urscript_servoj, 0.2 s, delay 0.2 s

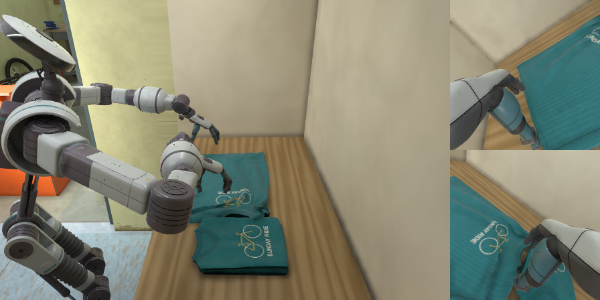R joints 95 57 -91 129 37 -88 96, 610 -205 156, 0 0 -100, 94 -35 0, 86, tips 21 5 153, 30 111 155, 5 112 155. L joints 79 58 -69 96 62 -50 19, 777 309 99, -1 0 -100, -93 36 1, 119, tips 21 12 152, 30 -128 154, 6 -128 155. Torso joints 498. Base. Camera 163 -1316 994, 36 80 -48, 91 -42 -1
servoj([1.6620, 0.9958, -1.5911, 2.2561, 0.6545, -1.5318, 1.6805]) # right
rq_move(70) # right
set_thumb([0.021, 0.005, 0.153]) # right
set_index([0.030, 0.111, 0.155]) # right
set_middle([0.005, 0.112, 0.155]) # right
servoj([1.3773, 1.0052, -1.2051, 1.6687, 1.0812, -0.8789, 0.3329]) # left
rq_move(0) # left
set_thumb([0.021, 0.012, 0.152]) # left
set_index([0.030, -0.128, 0.154]) # left
set_middle([0.006, -0.128, 0.155]) # left
set_torso([0.498])
set_base([0.000, 0.000, 0.0000])

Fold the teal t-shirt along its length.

servoj([1.6623, 0.9964, -1.5911, 2.2554, 0.6550, -1.5307, 1.6795]) # right
rq_move(69) # right
servoj([1.3714, 0.9896, -1.2074, 1.6531, 1.0701, -0.8724, 0.3347]) # left
set_thumb([0.021, 0.012, 0.153]) # left
set_index([0.030, -0.127, 0.155]) # left
set_base([0.000, 0.000, 0.0003])
